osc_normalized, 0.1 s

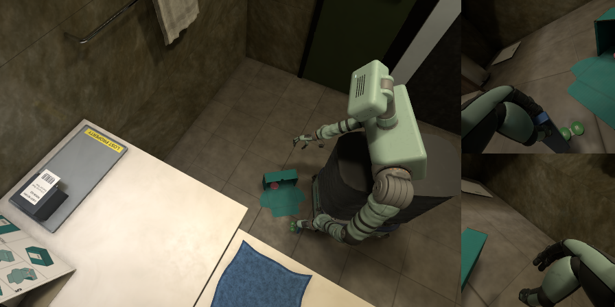R 348 -292 274, 23 21 -95, 95 -26 17, 40, tips 12 13 104, 18 66 105, 4 66 105. L 335 173 153, -4 -21 -98, -98 -16 8, 10, tips 13 -27 104, 18 -49 105, 4 -50 105. Base. Camera 669 623 1757, 6 -49 -87, -100 -9 -2

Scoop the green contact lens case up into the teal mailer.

[0.000, 0.000, 0.000, 0.000, 0.000, 0.000, 0.00, 0.000, 0.000, 0.000, 0.000, 0.000, 0.000, 0.000, 0.000, 0.000, -0.005, -0.001, -0.033, 0.000, 0.000, 0.000, 1.00, 0.000, 0.000, 0.000, 0.000, 0.000, 0.000, 0.000, 0.000, 0.000, 0.000, 0.000, 0.000]
